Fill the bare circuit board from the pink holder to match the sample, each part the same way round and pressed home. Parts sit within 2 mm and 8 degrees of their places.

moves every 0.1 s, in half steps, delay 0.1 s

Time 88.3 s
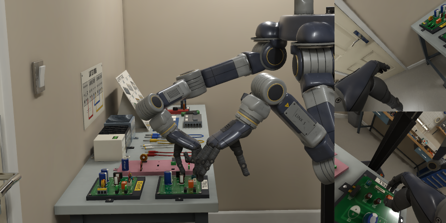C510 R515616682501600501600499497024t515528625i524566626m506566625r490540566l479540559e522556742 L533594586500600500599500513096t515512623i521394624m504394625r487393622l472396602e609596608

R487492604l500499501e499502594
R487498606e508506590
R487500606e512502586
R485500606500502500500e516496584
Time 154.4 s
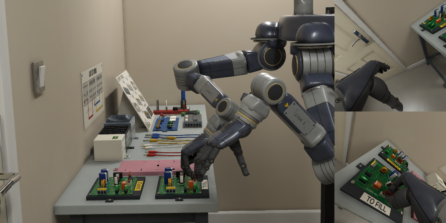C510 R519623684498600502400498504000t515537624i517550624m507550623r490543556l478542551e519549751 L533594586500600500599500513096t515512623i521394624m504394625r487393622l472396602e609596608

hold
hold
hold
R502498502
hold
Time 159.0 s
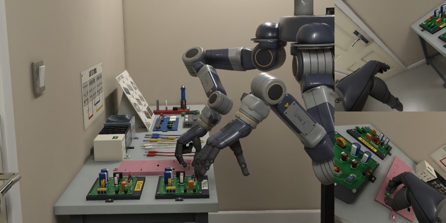C510 R517624726500600500400500505015t515532624i524562625m507561625r490540566l479539560e529541795 L533594586500600500599500513096t515512623i521394624m504394625r487393622l472396602e609596608

hold
hold
hold
hold
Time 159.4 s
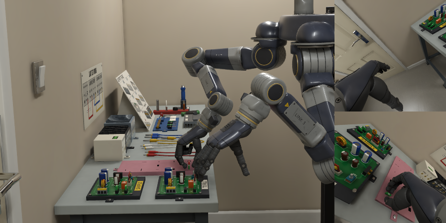C510 R517625726500600500400500505015t515532624i524562625m507561625r490540566l479539560e529541795 L533594586500600500599500513096t515512623i521394624m504394625r487393622l472396602e609596609

R500500502t500505500i500496500m500496500
hold
Ri500496500m500495500
Rt500504500i500496500m500495500
R502500500i500496500m500495500
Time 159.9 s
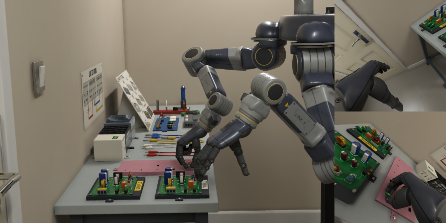C510 R517625726500600500400500505006t515536624i524558625m507556625r490540566l479539560e529541795 L533594586500600500599500513096t515512623i521394624m504394625r487393622l472396602e609596608

Rt500504500i500496500m500497500
Rt500499500m499501500
Rt501505498i499499499m499497498r500500499
Rt501510496i499497498m499495497r500500497l500500498
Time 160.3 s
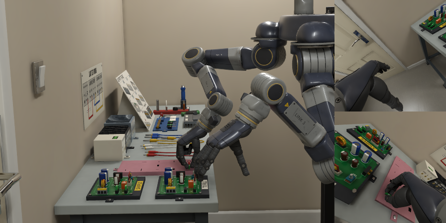C510 R517625726500600500400500505003t515536625i524554626m506555626r490540566l479539560e529541795 L533594586500600500599500513096t515512623i521394624m504394625r487393622l472396602e609596608

Rt501514495i499496498m500493497l501500497
R502498502t501512496i499495498r500500497
R502494502i499494498r500500497l501501498
R502490502r500500497l500500498
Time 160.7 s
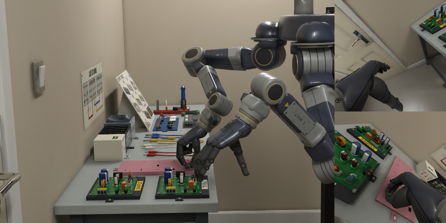C510 R517625726500600500400500505001t515539624i524555625m507554625r490540562l479540556e529541795 L533594586500600500599500513096t515512623i521394624m504394625r487393622l472396602e609596608

R502488500r500500497l500500498
R502486500
R502484502500498502500r500501497l500501498
R502484502
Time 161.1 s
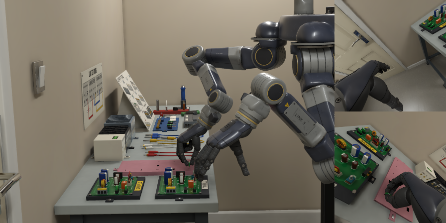C510 R517622726500600500400500504001t515539624i524554625m507554625r490540559l479540554e529540795 L533594586500600500599500513096t515512623i521394624m504394625r487393622l472396602e609596608

R502484502
R502490502r499501498l500501498
hold
hold
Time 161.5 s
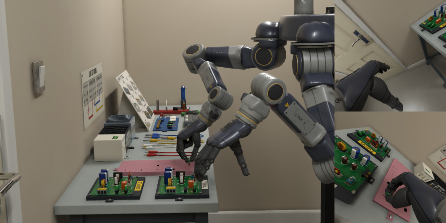C510 R517620726500600500400500504001t515539624i524554625m507554625r490541557l478541552e529538796 L533594586500600500599500513096t515512623i521394624m504394625r487393622l472396602e609596608

Rr500502499
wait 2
R500486490e492490488
R498474476e484484478
R498476454500500498500e476498458
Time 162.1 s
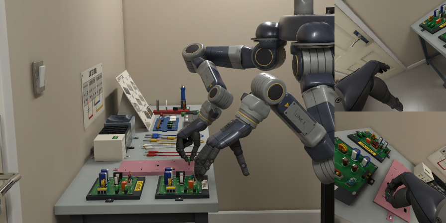C510 R516618724499600500400499504001t515539624i524554625m507554625r490543556l478542551e529537795 L533594586500600500599500513096t515512623i521394624m504394625r487393622l472396602e609596608

R496486434500502498500e468516438
R494492416500502498500e464522416
R493496404e467522406
R493498400500500498500e473516404
